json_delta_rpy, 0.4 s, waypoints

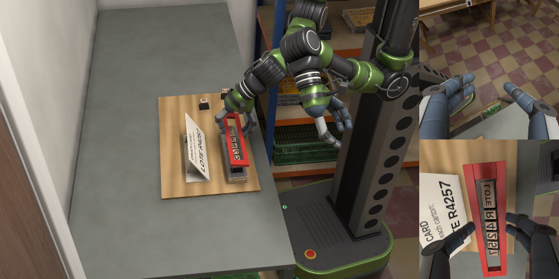R 478 65 103, 14 -2 -99, -97 19 -14, 49, tips 0 -32 144, 12 35 146, -12 35 147. L 319 391 321, -49 39 -78, 67 74 -5, 50, tips 0 34 145, 12 -33 147, -12 -32 147. Base. Camera 864 1147 1116, -20 -71 -68, -96 29 -2

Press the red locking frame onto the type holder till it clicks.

{"right": {"position": {"x": -0.9, "y": 0.8, "z": -12.9}, "rotation": {"roll": 0.2, "pitch": 0.0, "yaw": 0.1}, "grip": 0.27, "thumb": {"thumb_x": 0.0, "thumb_y": 39.3, "thumb_z": -17.7}, "index": {"index_x": 0.0, "index_y": -35.9, "index_z": -12.0}, "middle": {"middle_x": 0.0, "middle_y": -34.4, "middle_z": -11.4}}, "left": {"position": {"x": 0.2, "y": -0.1, "z": 0.0}, "grip": 0.39, "thumb": {"thumb_x": 0.0, "thumb_y": -0.4, "thumb_z": 0.7}, "index": {"index_x": 0.0, "index_y": -0.2, "index_z": 0.0}, "middle": {"middle_x": 0.0, "middle_y": -0.2, "middle_z": 0.0}}, "base": {"forward": -0.1, "left": -0.1, "turn_left": 0.0}}
